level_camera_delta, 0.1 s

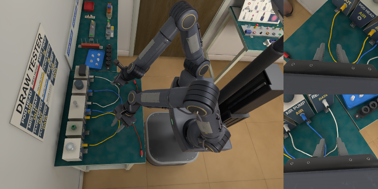R -49 881 541, -49 84 22, 41 0 91, 32. L -21 882 262, -41 83 -37, -66 0 75, 32. Base. Camera 986, 11 88 46, 99 -13 0

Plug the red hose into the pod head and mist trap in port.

R527505508501515499500 L527504482501481499500 B500500500
